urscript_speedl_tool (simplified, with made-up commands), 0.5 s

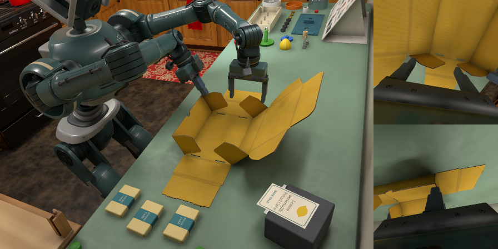R -11 587 947, 43 88 -20, 40 1 91, 0. L 131 585 889, -3 100 1, -91 -3 41, 95. Base. Camera 675, -8 61 79, 99 12 0

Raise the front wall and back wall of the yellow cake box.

right: speedl(in_tool([-0.059, -0.002, 0.036, 0.02, -0.49, 0.01]), a=5)
right: rq_move(255)
left: speedl(in_tool([0.002, 0.036, -0.005, 0.01, 0.00, 0.01]), a=5)
left: rq_move(122)
set_base([0.000, 0.000, 0.000])
